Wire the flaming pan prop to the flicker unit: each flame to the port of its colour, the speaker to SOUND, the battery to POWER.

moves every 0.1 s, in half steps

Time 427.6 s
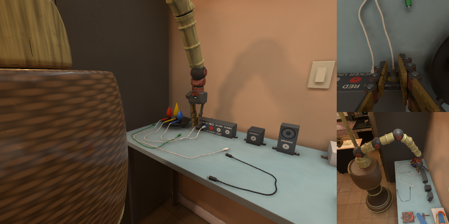C514 R542570461500600500424500566021e501418410

R495480488
R499474474500502500500
R506476456500504500500
R521484435500510500500
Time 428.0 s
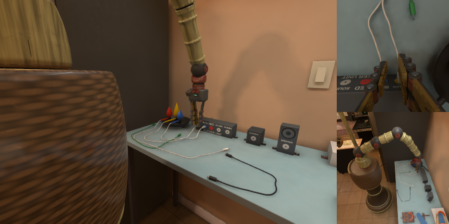C514 R542566454500600500426500567021e501412407

R530492417500518500500
R534498407500524502500
R534498403500526500500
R534498403500528500500
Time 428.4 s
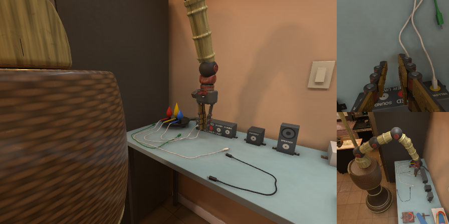C514 R549566435500600500439500579021e508407398

R534496403500528500500
R534496405498528500500
R534498407498526500500
R528502415498522500500
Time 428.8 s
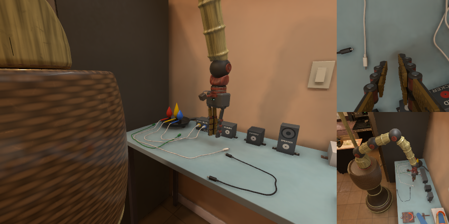C514 R556566415500600500455499590021e516404387

R525502429500518500500
R519504443498512500500
R514506455498506498500
R507506470
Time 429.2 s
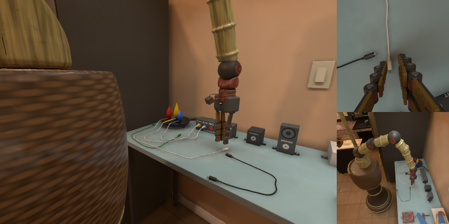C514 R560568404500600500462500593021e521404380

R503504482
R500500490
R498498494500502500500
hold
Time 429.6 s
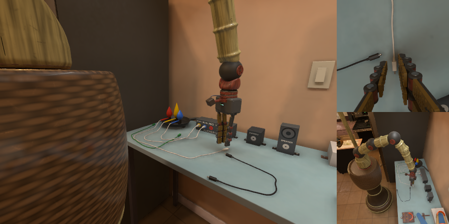C514 R561569402500600500463500593021e522404378

R498496500500500500500
hold
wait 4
R496496500
hold
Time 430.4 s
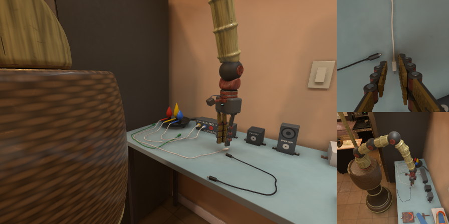C514 R561569402500600500463500593021e522405378

hold
hold
R498506500
R496516502500498500500
R496526502
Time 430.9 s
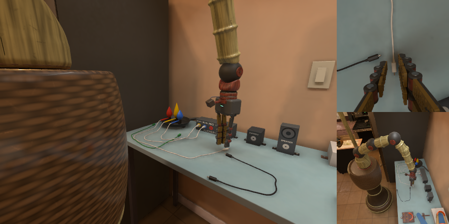C514 R560571402500600500462500593021e522406379

R498530502500498500500
R496526500500498500500
R498516500
hold
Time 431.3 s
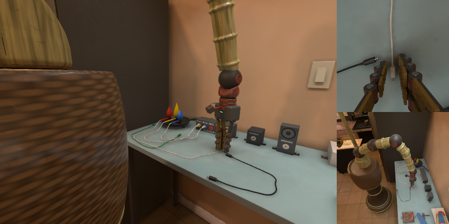C514 R561576403500600500461500592021e524411380

R496500498
hold
hold
R498496500500500500479
hold
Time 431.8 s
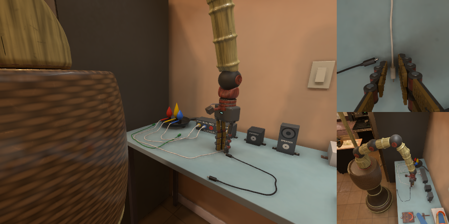C514 R560577403500600500461500592021e524412380

hold
R496496498
hold
hold
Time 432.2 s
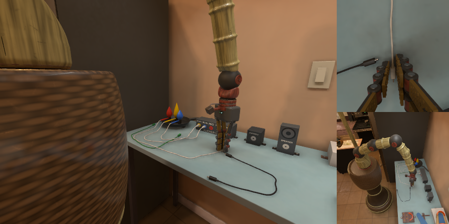C514 R560577403499600500461500592010e524411380

hold
hold
hold
hold
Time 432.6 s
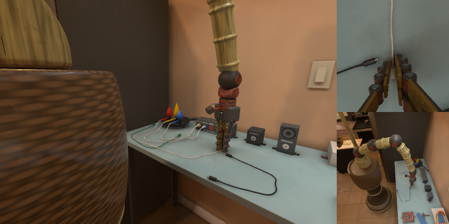C514 R560577403499600500461500592009e524411380

hold
hold
R498488502
R496478506
R493464514500498498500
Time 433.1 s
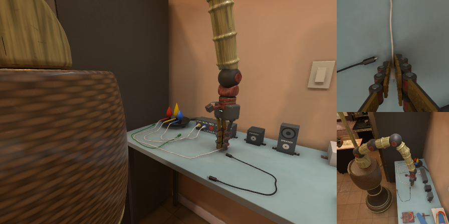C514 R560574403500600500461500592009e523410380

R491454522500494498500
R484452545500486500500
R477462565500478502500
R472478583500470500500
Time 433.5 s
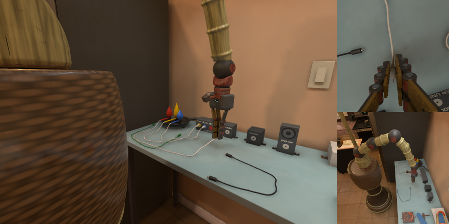C514 R557566414500600500450500587009e518404384

R470492591500466500500
R468498593500466500500
R472496589502468500500
R476498579502472500500
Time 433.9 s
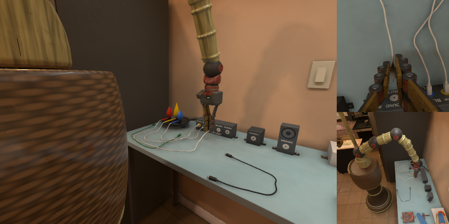C514 R552566434500600499431501572009e511407395

R485504567502478500500
R498510554502488500500
R506514538502494500500
R509510524
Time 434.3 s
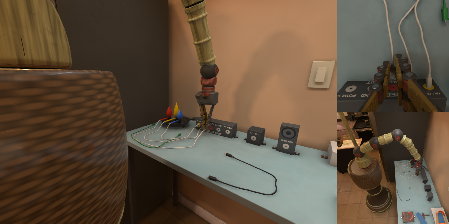C514 R552569444500600499425500566009e509413400

R507506512
R504502504
hold
hold
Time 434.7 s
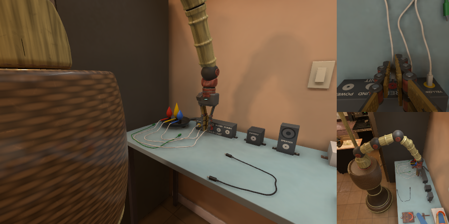C514 R553570446500600500425500566009e509415401

R500496498
hold
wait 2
R500498500
R504498502500502500500
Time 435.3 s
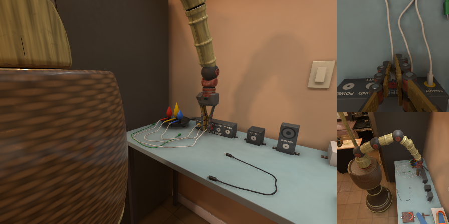C514 R553570446500600500425500566009e509416401

R506498504
R506496504
R504496504
R504496504
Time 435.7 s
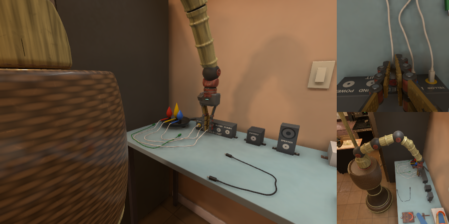C514 R555570447500600500425500567009e510417401

R506496508
R509494512502500498500
R513492515504500496500
R515490517
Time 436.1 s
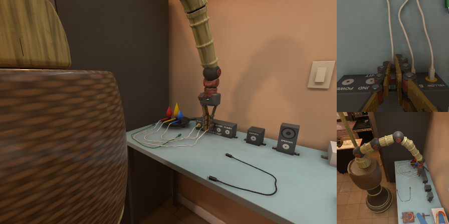C514 R555570448500600500425500567009e510418402

R519490521506500494500
R521488525
R521488525
R517488521506500494500
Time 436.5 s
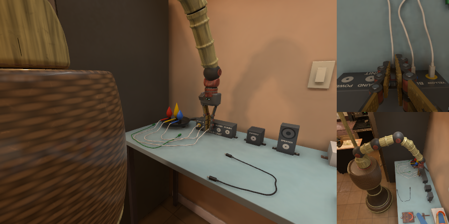C514 R556570449500600500425500567009e510420402

R511490513506500494500
R506492506504500496500
R500494500502500498500
R494496494500500500500
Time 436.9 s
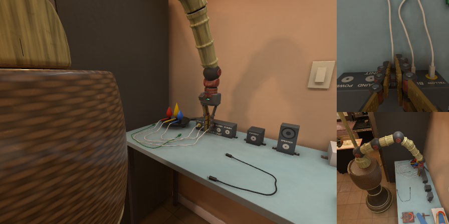C514 R556570449500600500425500566009e510419402

hold
R494496494
hold
hold
R494496494500500500512
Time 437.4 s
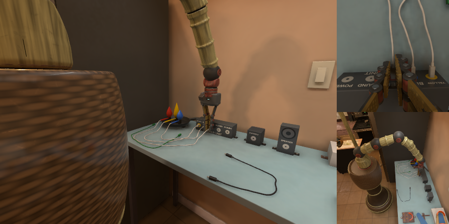C514 R556570449500600500425500566009e510418402

hold
hold
hold
hold
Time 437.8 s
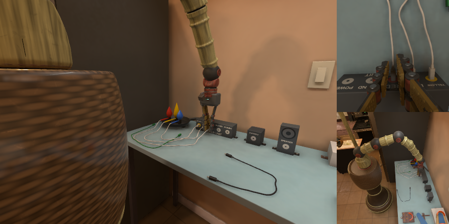C514 R555570448500600500425500566018e510417402

hold
hold
hold
hold
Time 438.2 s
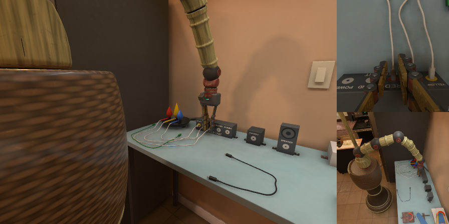C514 R556570448500600500425500566021e510418402

hold
R496488496
R490480492
R474474489
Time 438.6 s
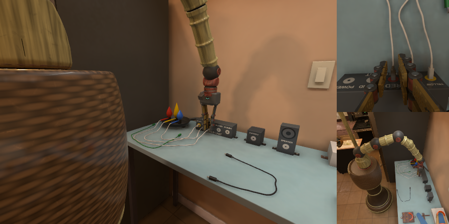C514 R555569448500600500425500566021e509416401

R455474486500496500500
R433482485500492500500
R415492484500486500500
R403498484498484502500
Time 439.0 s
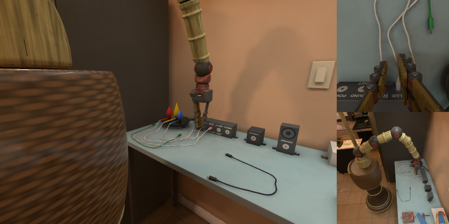C514 R542566445501600501422500562021e503408402

R403498484498484502500
R413500484500484500500
R423504485500486500500
R439506487500490502500
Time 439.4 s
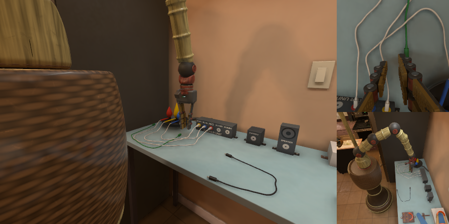C514 R523567442501600500415501553021e495403405

R452508488500494502500
R468506491
R480504493
R492500498
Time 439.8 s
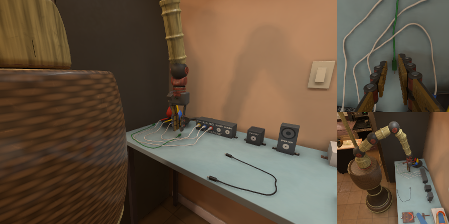C514 R516568441500600500414500551021e492402407

R496498498
hold
hold
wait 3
R502498496
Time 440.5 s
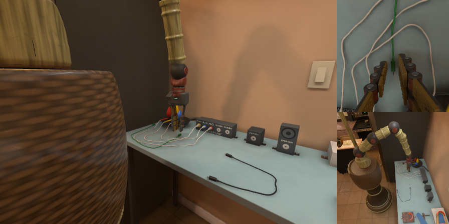C514 R515569441500600500414500551021e492402407

hold
hold
hold
R500506498
R500516500500502500500
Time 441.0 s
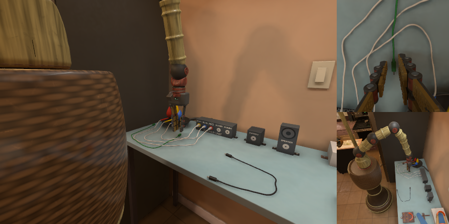C514 R516569441500600500414500551021e492403407

R500528500500504500500
R500532502
R500526500
R500516498
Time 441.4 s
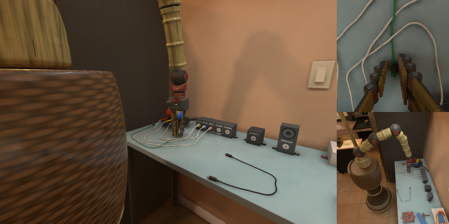C514 R516576441500600500415500552021e493409409

R500504498
hold
hold
R500498498500502500479
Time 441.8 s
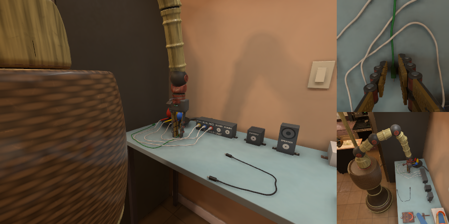C514 R516577441500600500415500552021e493410410

hold
hold
hold
hold
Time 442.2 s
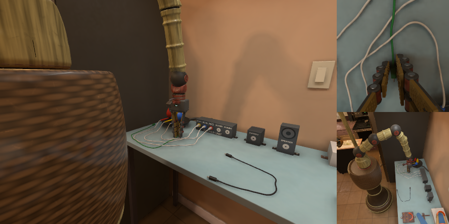C514 R516577441500600500415500553010e493410410

hold
hold
hold
hold
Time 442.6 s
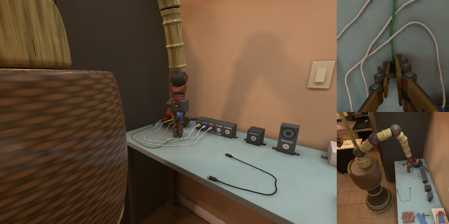C514 R516577441500600500415500553009e493410410

hold
R502486498
R504474498
R510456496
